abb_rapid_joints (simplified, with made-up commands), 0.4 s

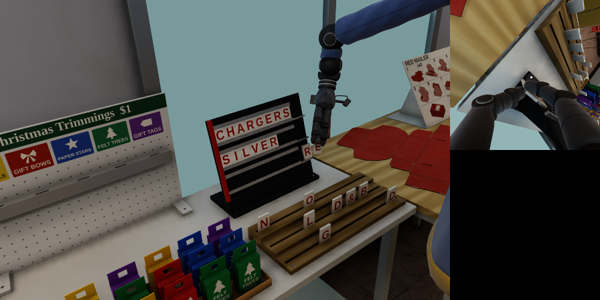R joints 83 60 -107 81 -66 30 -10, 718 -471 98, -17 48 -86, -49 72 50, 22, tips 0 -9 176, 15 8 177, -15 62 178. Torso joints 846. Camera 78 490 627, 69 -58 -43, -67 -74 -9
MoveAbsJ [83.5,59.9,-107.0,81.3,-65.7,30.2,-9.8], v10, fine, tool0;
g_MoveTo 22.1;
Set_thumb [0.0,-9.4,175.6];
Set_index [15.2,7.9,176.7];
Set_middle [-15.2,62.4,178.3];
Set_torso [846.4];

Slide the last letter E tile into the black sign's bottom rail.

MoveAbsJ [82.6,60.4,-105.3,85.3,-62.4,27.2,-2.7], v100, fine, tool0;
g_MoveTo 7.2;
Set_thumb [0.0,0.7,171.1];
Set_index [15.2,-9.9,167.8];
Set_middle [-15.2,62.1,178.4];
Set_torso [845.0];
